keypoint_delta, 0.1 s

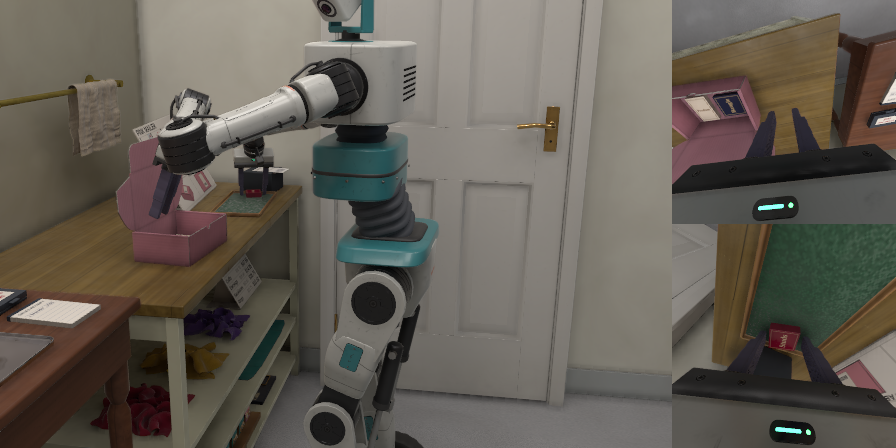R -281 554 2443, -9 88 46, -98 0 -18, 66. L -399 411 1610, -36 93 9, -24 0 -97, 31. Base. Camera 577, 0 26 96, 100 -1 0

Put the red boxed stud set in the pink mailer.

R499500499484499498519501506 L500500500 B500500500
